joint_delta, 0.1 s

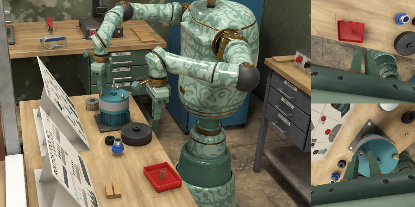R joints 100 10 -104 76 127 -94 130, 509 -27 180, -1 0 -100, -61 -79 1, 23. L joints 102 77 -93 114 132 -115 78, 392 386 241, 0 0 -100, 3 -100 0, 10. Torso joints 398. Base. Camera 822 1706 979, -27 -85 -45, -96 29 4

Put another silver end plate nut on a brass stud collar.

R516549503573500494490500 L500500500501500499502501 B500500500
